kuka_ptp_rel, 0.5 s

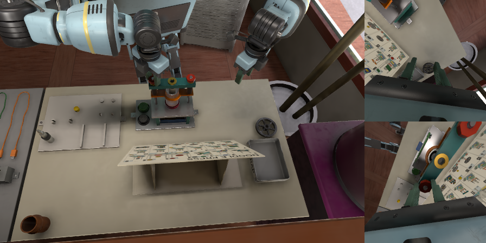R joints 139 33 -101 113 -70 85 138, 422 -116 248, 0 0 -100, 87 49 0, 30. L joints 124 38 -86 97 99 -99 -96, 509 184 253, 0 0 -100, -40 92 0, 44. Torso joints 429. Base. Camera 883 -199 866, -40 18 -90, 33 94 4

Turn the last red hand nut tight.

R: PTP_REL {A1 0.01, A2 -0.04, A3 0.00, A4 0.02, A5 -0.04, A6 -0.05, A7 0.32}
R: GRIP(43.6)
